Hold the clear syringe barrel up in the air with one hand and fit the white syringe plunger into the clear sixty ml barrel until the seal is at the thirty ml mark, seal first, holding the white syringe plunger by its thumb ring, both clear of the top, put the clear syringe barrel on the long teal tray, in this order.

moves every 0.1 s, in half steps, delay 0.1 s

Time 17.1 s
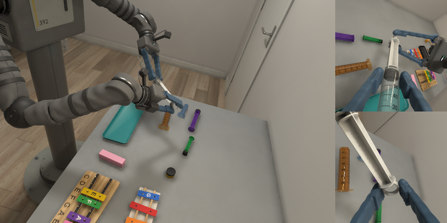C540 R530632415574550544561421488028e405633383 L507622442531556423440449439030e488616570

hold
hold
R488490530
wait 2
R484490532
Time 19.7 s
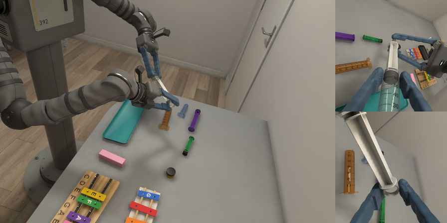C540 R526632418575551543560421489028e403634383 L506620443531556423440449438030e488615571

R501498498511508510500
R498496499515510514500
R496496503517512515500
R492496507513508513500
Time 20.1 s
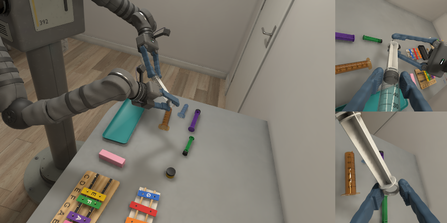C540 R526632417574553542564425482028e404634383 L506620443531556423440449439030e488615571

R488494514511504510500
R488492521
R483492525509500504500
R481490531511498505500
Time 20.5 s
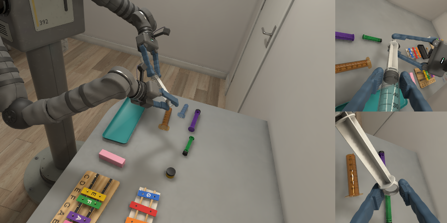C540 R525632418573554542565427479028e403634383 L505620444530556423440449439030e488614572

R479490534
R480486537511496505500
R479486539
R481486539511494505500
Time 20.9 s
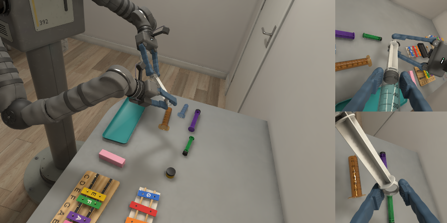C540 R524631419573554541566428478028e403635384 L504619445529557423440449439030e488614573

R480486541
R480486541
R479486543512494504500
R479486543
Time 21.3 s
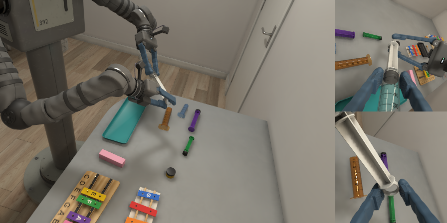C540 R523631419573554541566428478028e402635384 L504619446529557423440449439030e488613573

R480484546513492504500
R480484546
R479484548
hold
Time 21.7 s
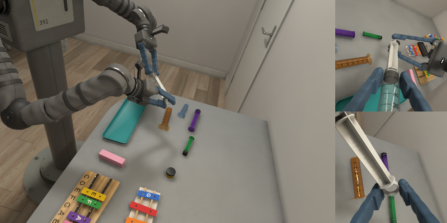C540 R523631420573554541566429477028e402635384 L503619446528558423440449439030e488613573

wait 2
R483482543510490503500
R486482542507490504500
R487480540505488503500
R489480541504486504500
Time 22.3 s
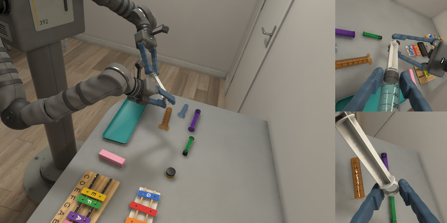C540 R523631420573555541566428478028e402635383 L503619446529557423440448439030e488613574

R487480540504486506500
R486480542504486506500
R485480544503486508500
R485480544
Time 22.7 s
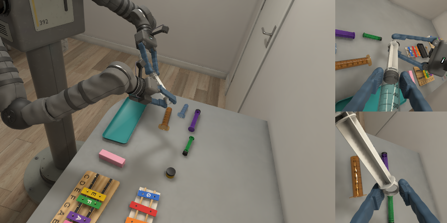C540 R523631419571557541567428482028e404632382 L504619446530556423440448439030e487614574

R483480543506488510500
R481482544
R479484543511492510500
R478486545513492511500
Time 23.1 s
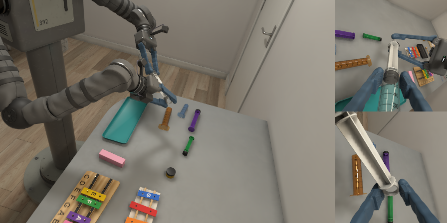C540 R523630420570559540569429485028e405631381 L504618446530556423440448439030e487614574

Re509490495
hold
hold
hold
